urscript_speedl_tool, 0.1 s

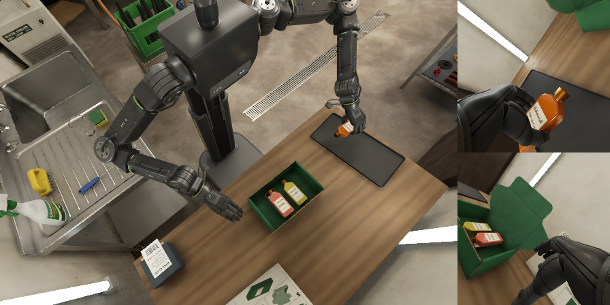R -74 772 148, 29 94 -18, 81 -34 -48, 81, tips 13 -11 103, 18 89 104, 4 90 105, -11 90 102, -24 88 86. L 447 855 501, 13 99 7, -49 0 87, 47, tips 13 -9 105, 18 -68 105, 3 -69 105, -11 -69 102, -23 -64 92. Base. Camera 945, -9 90 43, 99 10 0

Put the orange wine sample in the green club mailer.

speedl(in_tool([0.000, 0.000, 0.000, 0.00, 0.00, 0.00]), a=5) # right
rq_move(0) # right
set_thumb([0.000, 0.000, 0.000]) # right
set_index([0.000, 0.000, 0.000]) # right
set_middle([0.000, 0.000, 0.000]) # right
set_ring([0.000, 0.000, 0.000]) # right
set_little([0.000, 0.000, 0.000]) # right
speedl(in_tool([0.178, -0.072, -0.044, 0.11, 0.00, 0.76]), a=5) # left
rq_move(155) # left
set_thumb([0.000, 0.000, 0.000]) # left
set_index([0.000, 0.000, 0.000]) # left
set_middle([0.000, 0.000, 0.000]) # left
set_ring([0.000, 0.000, 0.000]) # left
set_little([0.000, 0.000, 0.000]) # left
set_base([0.000, 0.000, 0.00])
